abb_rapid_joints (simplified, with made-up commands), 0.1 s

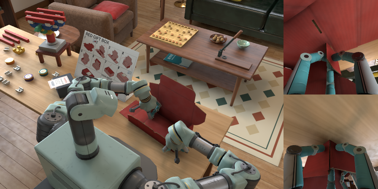R joints 71 32 -87 122 -154 93 145, 462 -50 770, 32 25 -91, -17 97 20, 38, tips 0 -26 136, 20 12 142, -26 18 140. L joints 69 36 -76 101 -152 97 124, 577 154 776, 35 -8 -93, 1 100 -8, 0, tips 0 10 131, 6 -5 132, -5 -5 132. Torso joints 264. Base. Camera -249 -412 1806, 59 46 -67, 61 -79 0
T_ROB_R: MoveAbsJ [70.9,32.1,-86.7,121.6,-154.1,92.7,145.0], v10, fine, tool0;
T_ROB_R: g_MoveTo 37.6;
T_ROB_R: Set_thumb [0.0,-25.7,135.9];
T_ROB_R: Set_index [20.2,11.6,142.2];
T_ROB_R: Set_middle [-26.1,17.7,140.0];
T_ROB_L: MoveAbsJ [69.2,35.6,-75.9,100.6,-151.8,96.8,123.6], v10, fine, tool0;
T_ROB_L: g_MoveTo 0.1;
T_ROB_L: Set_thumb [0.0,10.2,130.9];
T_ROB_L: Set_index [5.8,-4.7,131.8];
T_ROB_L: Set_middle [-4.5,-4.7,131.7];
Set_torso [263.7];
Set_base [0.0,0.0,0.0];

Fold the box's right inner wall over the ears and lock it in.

T_ROB_R: MoveAbsJ [70.9,32.3,-86.8,121.4,-153.8,92.6,144.7], v30, fine, tool0;
T_ROB_R: g_MoveTo 20.3;
T_ROB_R: Set_thumb [0.0,-22.7,133.9];
T_ROB_R: Set_index [16.2,9.6,140.2];
T_ROB_R: Set_middle [-14.1,8.7,134.0];
T_ROB_L: MoveAbsJ [68.4,35.3,-76.1,99.5,-151.8,96.1,123.3], v60, fine, tool0;
T_ROB_L: g_MoveTo 10.9;
T_ROB_L: Set_thumb [0.0,-5.8,119.8];
T_ROB_L: Set_index [-14.1,8.4,110.6];
T_ROB_L: Set_middle [15.5,9.4,110.7];
